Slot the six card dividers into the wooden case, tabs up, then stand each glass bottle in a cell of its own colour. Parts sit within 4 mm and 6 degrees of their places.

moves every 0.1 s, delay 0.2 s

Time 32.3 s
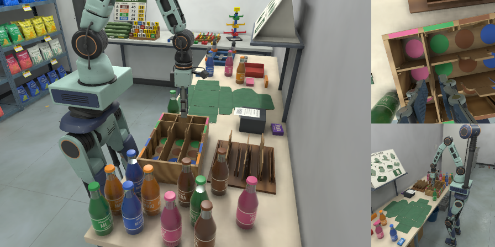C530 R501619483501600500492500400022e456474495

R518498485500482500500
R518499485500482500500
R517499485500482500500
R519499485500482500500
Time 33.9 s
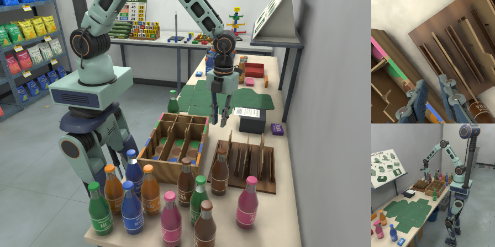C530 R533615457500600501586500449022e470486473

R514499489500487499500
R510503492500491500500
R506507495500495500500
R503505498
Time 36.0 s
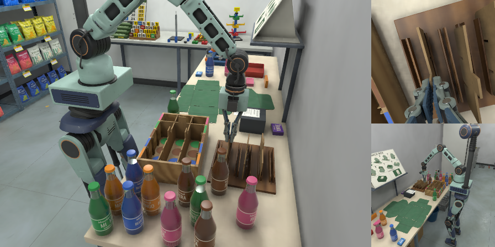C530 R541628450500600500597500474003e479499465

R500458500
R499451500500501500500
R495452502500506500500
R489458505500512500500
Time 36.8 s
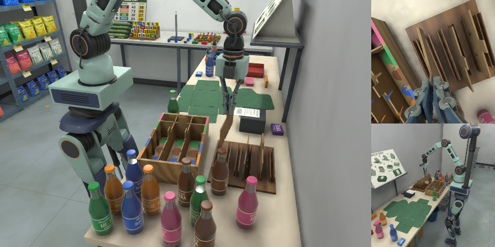C530 R538600451501600499593498463003e464483472

R474489511500518501500
R474489511500518501500
R474490511500518501500
R473490512500518501500
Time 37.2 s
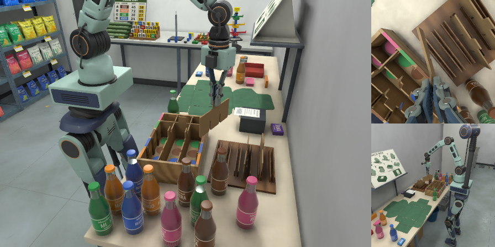C530 R526593456501600499576499435003e455475478

R473490512501519501500
R474489511501519500500
R474489511500518500500
R474490512500518501500
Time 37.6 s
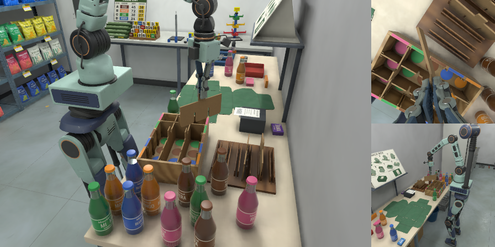C530 R516589461501600499558499419003e444470484

R473493512500518501500
R474497511500518501500
R478507509500518501500
R484519507501518501500
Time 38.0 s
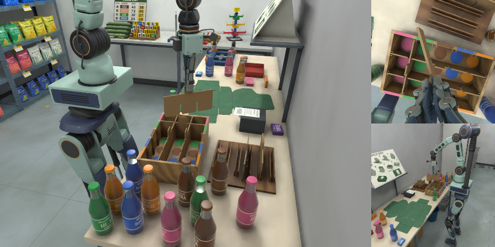C530 R503584467501600499530499404003e432466489

R491527503501518500500
R496529501500518500500
R499526501500516500500
R500522501500513500500
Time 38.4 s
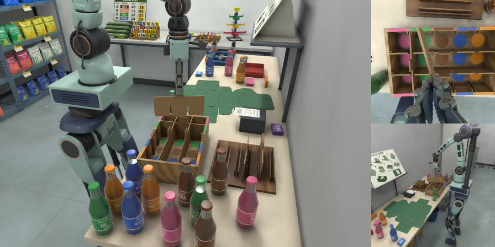C530 R495591470500600500502500400003e431465490

R500518500500508500500
R500513500500504500500
R500507500
hold
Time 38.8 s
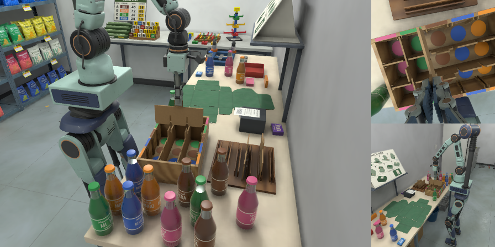C530 R495602470500600500482500402003e438467488

hold
hold
R500507499
R500515499
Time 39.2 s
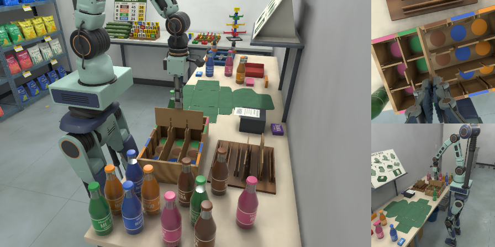C530 R495603470500600500481500402003e440468487

R500521500
R500524500
R500530500
R500535500499500499500
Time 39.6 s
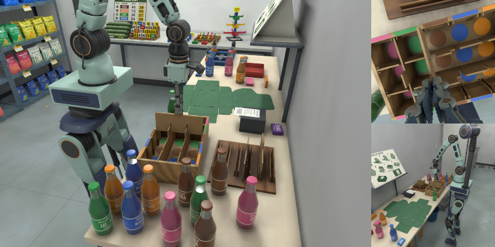C530 R495611470500600500481500402003e444469486

R500534500
R500527500500500500500
R500520500
R500514500
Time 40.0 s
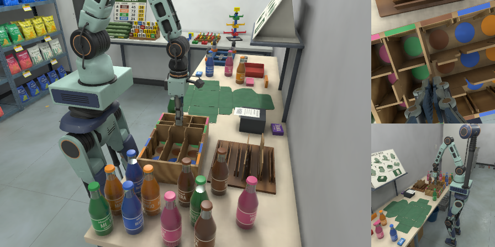C530 R495622470500600499481500402003e456475483

hold
R500503500
hold
hold
R500500500
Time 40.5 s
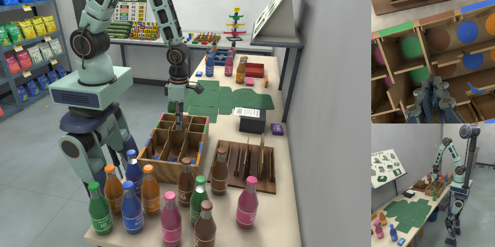C530 R495628470501600500481500402003e461478481

hold
hold
hold
R501501500500500500516
R500502500
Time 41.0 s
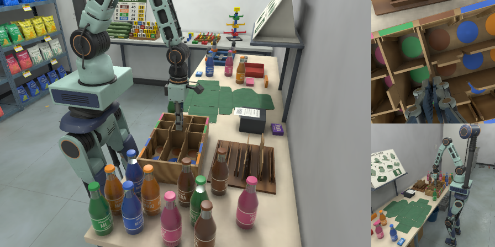C530 R495628470501600500481500402003e460478481

R500502500
hold
R500496500
R501485500
